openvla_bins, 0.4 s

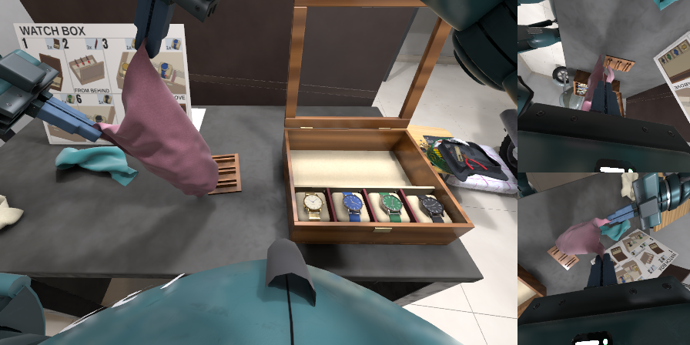R -141 -164 278, -54 49 69, -83 -46 -32, 2. L -267 -66 351, 63 46 63, -11 -75 65, 2. Base. Head 6 49. Camera 428, 0 -66 -75

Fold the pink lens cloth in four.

126 133 132 98 165 156 0 112 118 123 127 119 144 1 128 128 128 128 128
